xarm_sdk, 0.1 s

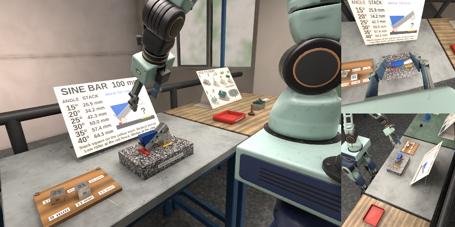R 429 146 248, 65 -23 -72, -2 -96 28, 77. Base. Camera -70 495 375, 71 -65 -28, -69 -73 -5
arm.set_servo_cartesian([428.8, 146.1, 248.3, 158.5, -39.1, 12.7])
arm.set_gripper_position(476)
base.move(0.0, 0.0, 0.0)

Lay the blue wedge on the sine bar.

finish()
